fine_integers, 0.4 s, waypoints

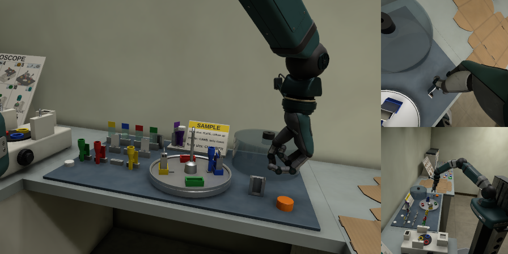R 357 -523 82, 14 58 -80, -18 -78 -60, 0, tips 42 55 114, 20 37 69, 5 45 116. Base. Camera -186 -270 313, 96 -12 -26, -10 -99 7
35674,-52269,8168,-24833,2868,-973,0,4225,5537,11405,1980,3744,6949,518,4466,11582,0,0,0

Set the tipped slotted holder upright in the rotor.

36101,-50025,6579,-24832,2868,-973,0,4156,5597,11387,2031,3960,6528,519,4478,11586,1,0,1
